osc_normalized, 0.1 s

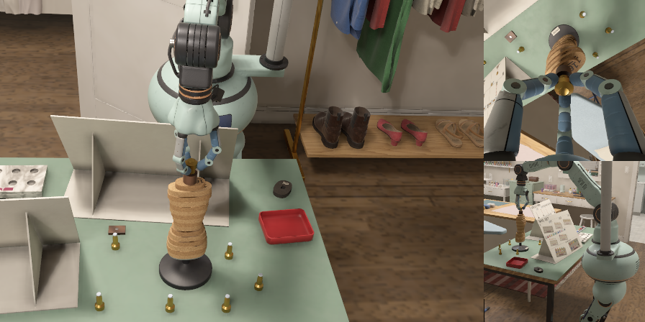R 593 -79 301, 1 0 -100, 90 43 1, 19, tips 0 -18 146, 15 8 146, -15 10 146. Base. Camera 1527 -155 991, -80 15 -58, 12 99 9

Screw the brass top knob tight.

[0.000, 0.000, 0.000, 0.010, 0.001, -0.304, 0.94, 0.000, 0.000, 0.000, 0.000, 0.000, 0.000, 0.000, 0.000, 0.000, 0.000, 0.000, 0.000]
